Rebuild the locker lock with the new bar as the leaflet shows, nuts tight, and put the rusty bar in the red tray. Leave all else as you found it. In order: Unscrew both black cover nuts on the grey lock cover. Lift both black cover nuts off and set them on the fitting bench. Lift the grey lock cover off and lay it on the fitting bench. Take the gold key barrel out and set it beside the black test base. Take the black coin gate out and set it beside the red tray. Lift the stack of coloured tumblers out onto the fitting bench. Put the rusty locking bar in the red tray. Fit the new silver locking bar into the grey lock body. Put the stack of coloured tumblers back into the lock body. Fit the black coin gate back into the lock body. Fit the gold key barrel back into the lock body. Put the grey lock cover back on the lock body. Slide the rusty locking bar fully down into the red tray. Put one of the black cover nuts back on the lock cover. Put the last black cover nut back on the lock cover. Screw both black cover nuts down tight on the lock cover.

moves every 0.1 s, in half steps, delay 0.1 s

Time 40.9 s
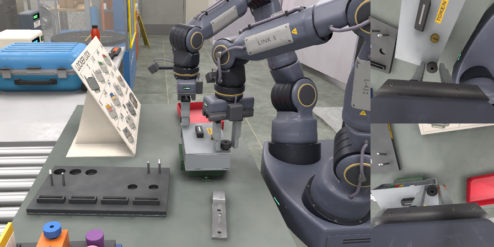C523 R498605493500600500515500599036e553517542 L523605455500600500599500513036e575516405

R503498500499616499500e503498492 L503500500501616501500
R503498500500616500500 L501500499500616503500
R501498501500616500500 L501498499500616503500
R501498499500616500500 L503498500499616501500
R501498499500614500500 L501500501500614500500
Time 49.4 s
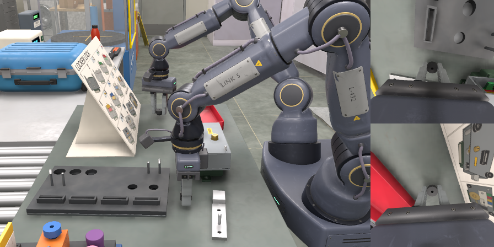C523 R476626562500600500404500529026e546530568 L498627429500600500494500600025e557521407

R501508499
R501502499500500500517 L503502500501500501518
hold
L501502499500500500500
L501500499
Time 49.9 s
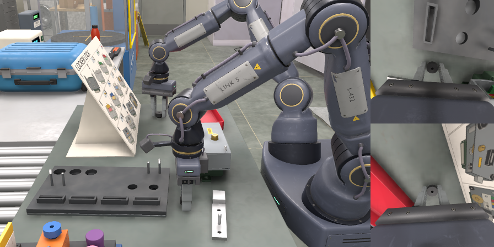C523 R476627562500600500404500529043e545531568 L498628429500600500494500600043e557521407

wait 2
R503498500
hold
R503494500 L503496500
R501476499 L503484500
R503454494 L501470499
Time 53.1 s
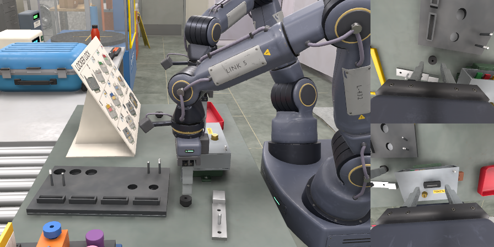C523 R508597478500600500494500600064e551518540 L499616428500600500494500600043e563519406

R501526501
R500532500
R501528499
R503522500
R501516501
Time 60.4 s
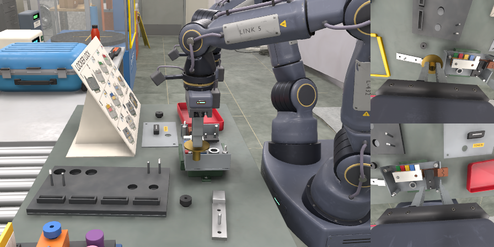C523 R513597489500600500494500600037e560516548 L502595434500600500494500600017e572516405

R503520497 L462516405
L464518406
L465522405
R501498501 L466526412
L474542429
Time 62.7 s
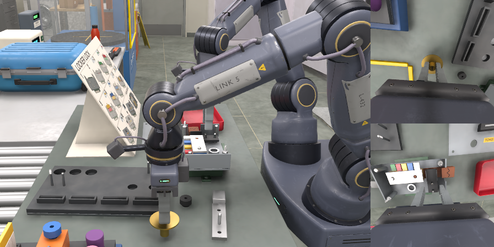C523 R514608488500600500494500600037e556517546 L488618400500600500494500600017e558523400

R501532501 L503500503500500500518
R501524501
R501516501
R501508501
R503502500500500500463
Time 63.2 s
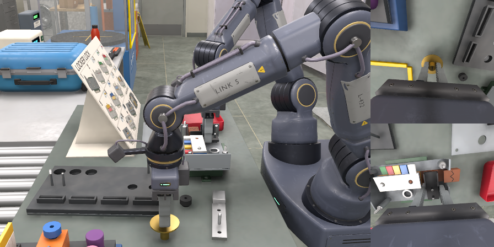C523 R513615488500600500495500600037e553518545 L488618400500600500494500600035e558523400

hold
hold
hold
L500496500
L501480501
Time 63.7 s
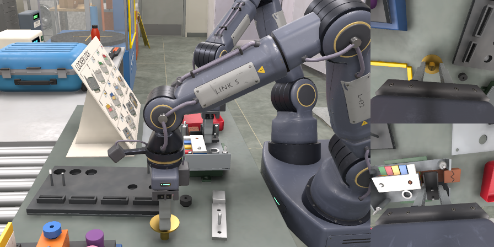C523 R514615488500600500495500600031e553518544 L488618400500600500494500600035e558523400

L504460507
L509444527
R501496501 L516440550500500500540
R501480501 L522454575500500500540
R501460501 L526470592500500500540
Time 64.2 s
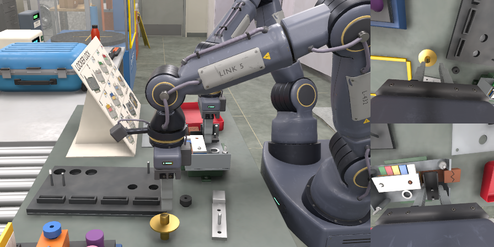C523 R514614488500600500495500600031e553518545 L490607407500600500494500600035e564520403

R501436501 L527482602500500500540
R503422506 L529486603500500500540
R506436522 L529486603500500500540
R511464542 L529484603500500500535
R515504567 L529484603
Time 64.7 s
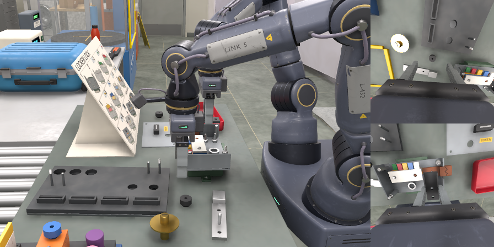C523 R514599491500600500495500600031e563516550 L497603433500600499494501600082e566517408

R518536586 L529486603
R521558592 L527486602
R520564587500498500500 L526486600
R516570572 L524490592
R510572550 L522496578
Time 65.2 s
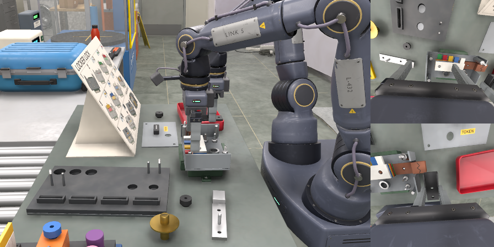C523 R519613514500600499494501600031e573516556 L504599462500600499494501600104e564517416

R506562527 L517504555
R504542510 L511510533
R504520502 L506508513
hold
hold
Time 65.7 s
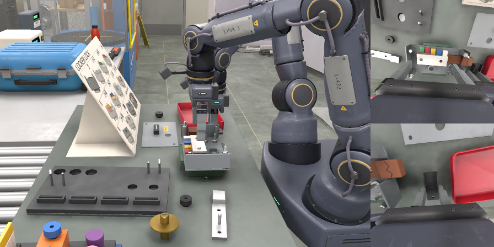C523 R520623517500600500494500600031e569516555 L507600470500600499494501600104e562517420

L501500499
hold
hold
R501498499
R500498497 L502500496
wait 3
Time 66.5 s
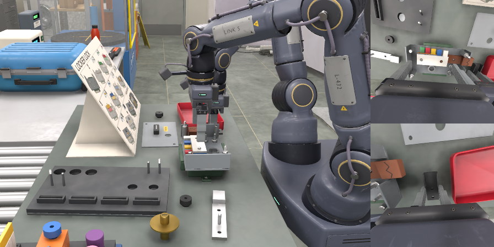C523 R520623517500600500494500600031e569516555 L507601469500600500494500600104e562517420

R503514500 L501520501
R503526500 L501542501
R503528500 L503556500
R503518500 L503556500
R503510500 L503544500
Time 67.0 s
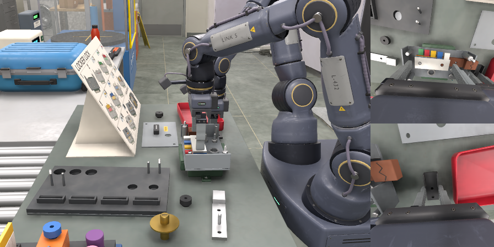C523 R520628517500600500494500600031e565517554 L506611470500600499494501600104e558518422

R501502499500502500514 L501528499501500501500
L501510499
L501502499500500500460
L501500499500500500460
L501500499500500500460
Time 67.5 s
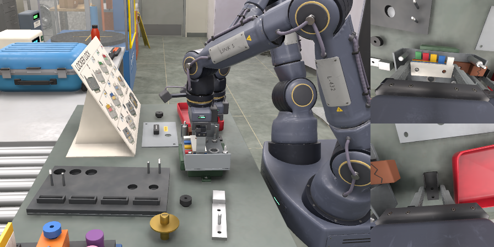C523 R520628517500600500495500600045e564517554 L506615470500600500494500600104e557519422

L503500497500500500460
L503500500500500500490
L503500500500500500490
R503496500 L503500500500500500490
R503478500
R501456499 L501496499
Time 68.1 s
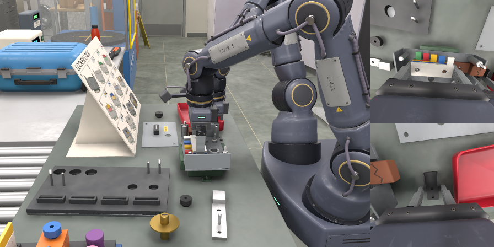C523 R520627517500600500495500600045e566517555 L506615470500600500494500600096e557519422

R500430497501496501500 L501480499
R499418496501492501494 L503460497
R498424489500484500500 L510436491
R495446480500476500500 L522428477
R491464473500468500500 L544442450
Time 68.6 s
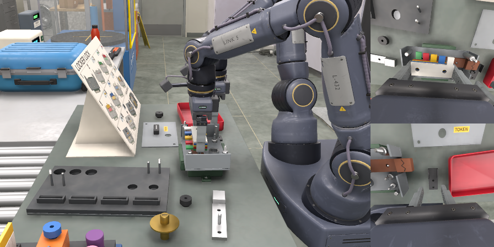C523 R518608514500600500481500598039e576516556 L509602467499600500494499600096e563517419

R492476470500464500500 L559470434
R490482468500462500500 L565488423
R490482468500462500500 L566496421
R490482471500460500500 L571500417
R490482471500460500500 L571502417
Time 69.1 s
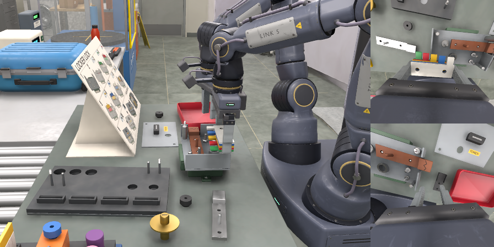C523 R516604507500600500452500588039e571516555 L524600448499600501494499600096e583514405

R490482468500460500500 L569506419
R492482470500462500500 L563516427
R490482471500462500500 L550542442
R490480471500462500500 L533566462
R489482473500462500500 L515576484
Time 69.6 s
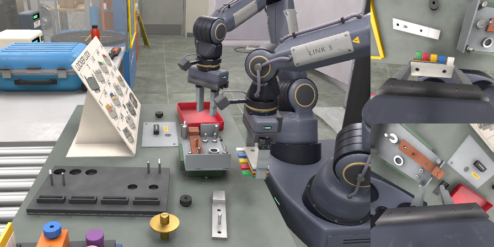C523 R513599500500600500424500565039e565516552 L538609432500600501494499600096e600517398

R489482473500462500500 L507574496
R490482471499462501500 L503556500
R490480471499462501500e473506494 L501538501
R490480471500462500500 L501516501
R490482471500462500500
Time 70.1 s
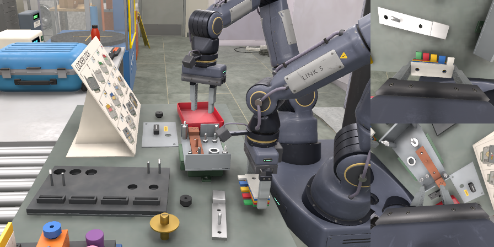C523 R509595492500600500407500536039e558517550 L538623431500600500494500600096e591515400

R492482470501460501500
R493482471501462501500
R491486473500464500500
R491496475499466499500
R494520481499474501500
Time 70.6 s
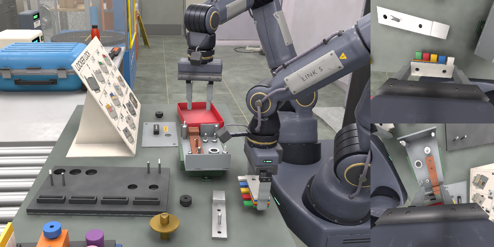C523 R507591484500600500400500502039e552519547 L538623431500600500494500600096e591515400

R496540487499484501500
R500544494500492500500
R500536500
R501520501
hold
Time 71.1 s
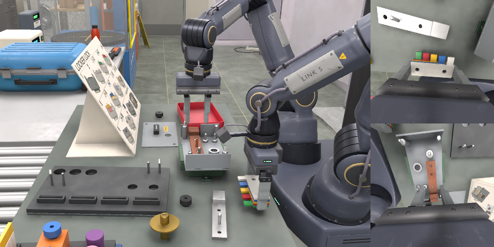C523 R506601483500600500400500494039e547520545 L538623431500600500494500600096e592515400

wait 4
L501498501
hold
hold
R500514500 L501512501
R500532500500498500500 L501526501
R501550501 L501528501
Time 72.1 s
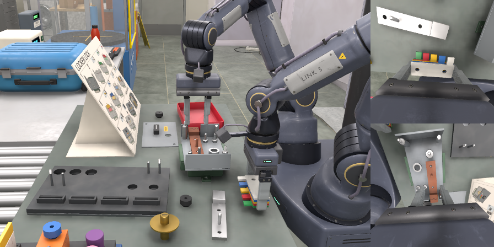C523 R506602483500600500400500494039e546521545 L538625431500600500494500600096e589515401

R503554500 L501518501
R503550500
R503540500 L503502500500500500511
R501528501
R501518501
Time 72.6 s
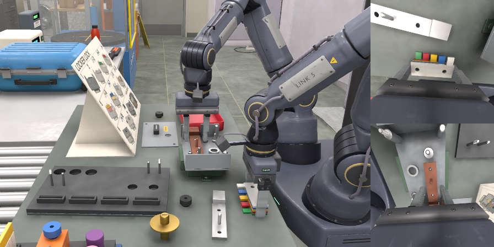C523 R506615483500600500400500494039e542523543 L538628431500600500494500600099e586515402

R501508499
R501502499500500500461
hold
hold
hold
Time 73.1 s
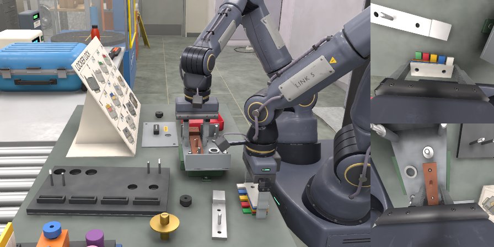C523 R506617483500600500400500494030e541523543 L538628431500600500494500600106e586515402

L501498499500500500500
L497482500
L487460501500502500500
L466440501500508500500
R503496500 L446428503500512500460
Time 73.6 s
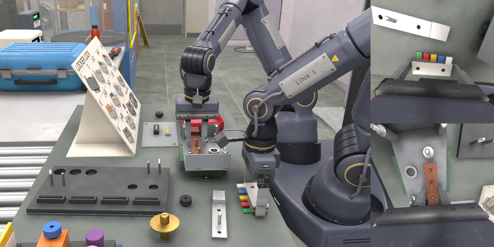C523 R506617483500600500400500494029e541523543 L536623431500600500495500600107e589515401

R503480500 L432430502500514500460
R503460500 L430442504500514500460
R500432500 L443478503500512500500
R503410503 L459510502500508500460
R503416519 L476528500499504501473
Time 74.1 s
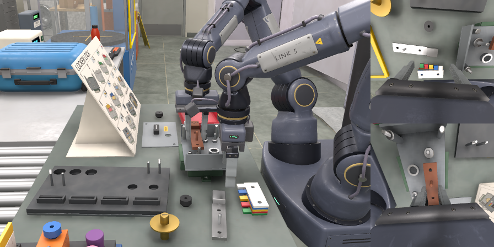C523 R506607483500600500400500494029e546521545 L520611432500600500506500600078e581515403

R506434540 L492530500
R506472570500498500500 L501518501
R509500591501496501500
R510518607501496501500
R510522607500496500500
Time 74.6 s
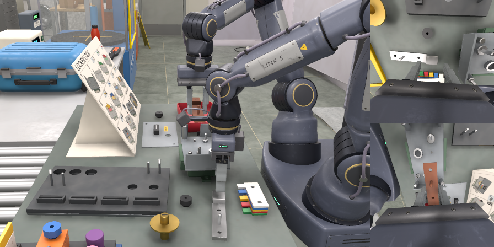C523 R507598498500600500400500492029e561518554 L518616432500600500507500600058e578515404

R510524607501496499500
R509524605503496500500
R510526607501496501500
R510526607
R511524608501496499500
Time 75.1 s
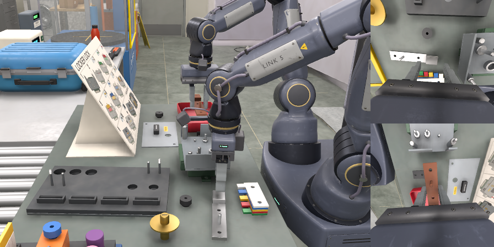C523 R510606529500600499401499488029e576516558 L518615432500600500507500600058e578515404

R510524607503496500500 L501500499
R509526597503496500500
R507526580
R504524553
R504522529501498501500
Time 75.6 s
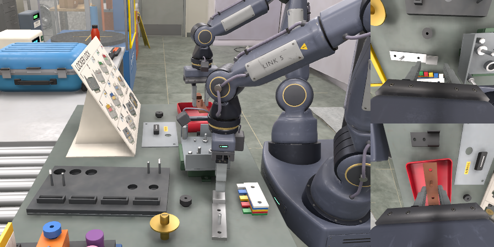C523 R512614551500600500401500486029e579516558 L518616432500600499507501600058e578515404

R504514510
hold
hold
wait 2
R501496501
hold
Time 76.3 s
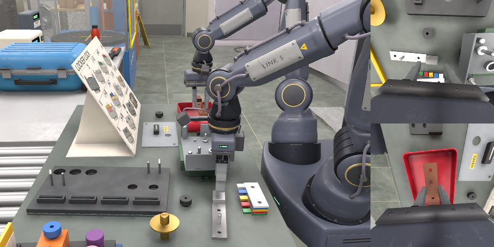C523 R512616553500600500401500485029e579516558 L518616432500600499507501600058e578515404

hold
hold
R499498511 L502516496
R496502525 L500532492503502500500
R494502529 L500540494
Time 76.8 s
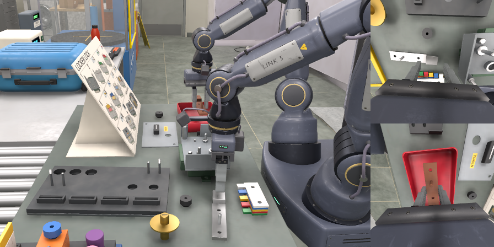C523 R512616554500600500401500485029e578516558 L518618432500600500507500600058e576516404

R497500524501500499500 L501538499500500500500
R499498514 L503530500
L501518499
L501508499
L503502500500500500460
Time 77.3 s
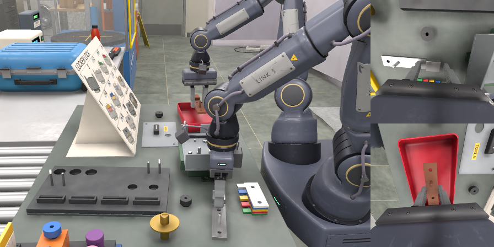C523 R511617559500600500401500485029e577516559 L517626431500600500508500600058e571516406

L503500500500500500460
L501500499501500501460
L501500499501500501460
L501498499500500500460
hold
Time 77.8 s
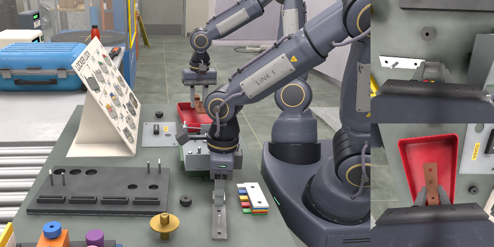C523 R511617559500600500401500485029e577516559 L517626431500600500508500600037e571516405

hold
hold
L503496500
L503478500
L501456499
L500428500
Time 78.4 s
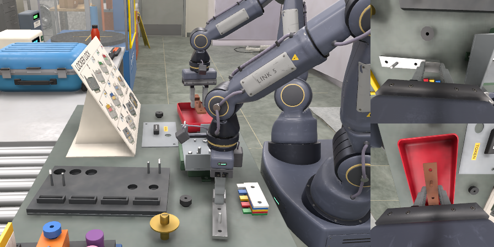C523 R511617559500600500401500485029e577516559 L517622431500600501508499600037e574516405

L500410506
R503498500 L496408525
L493424549500498500500
L488450576500496500500
L482472594500494500500
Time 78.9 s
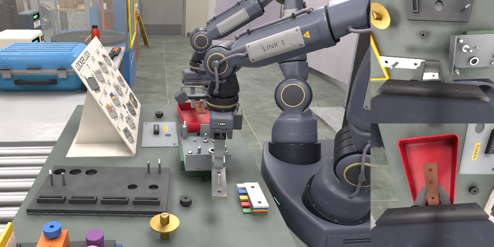C523 R511617559500600500401500485029e577516559 L515602443500600501506499600037e579515405

L481484601499494501500
L482486602499494501500
L482486605500494500500
L482486605500494500500
L482486602501494501500
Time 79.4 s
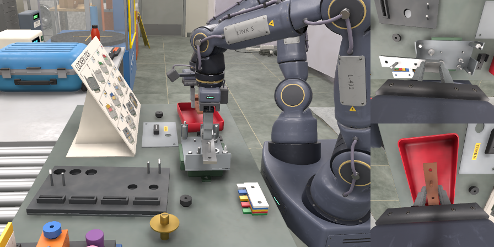C523 R511617559500600500401500485029e577516559 L511599468500600500500500600037e565516418

L483484601501494501500
L482484602500494500500
L482490600500494500500
L484506584
L490520566501496501500
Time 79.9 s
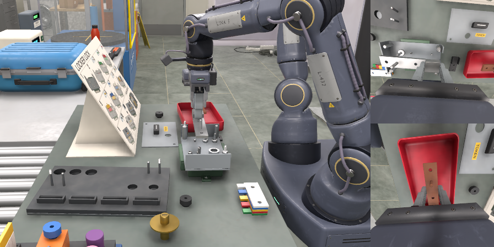C523 R511617559500600500401500485029e577516559 L506598494501600500495500600037e554520435

L495526537
L499526514
L501516501499500501500
hold
hold
